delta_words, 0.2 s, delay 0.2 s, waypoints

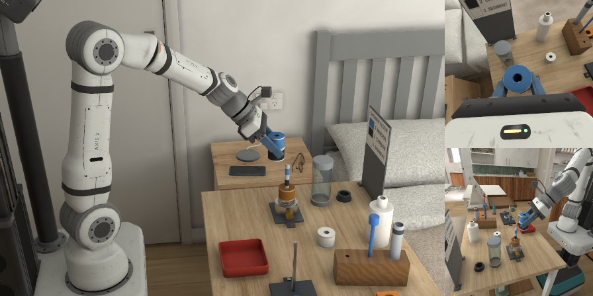R 134 637 1256, 67 74 -7, -12 1 -99, 42. Camera 1612, -1 45 89, 100 3 0

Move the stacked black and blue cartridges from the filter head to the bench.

R left 64 down 56 away 42 ccw 8 close 6
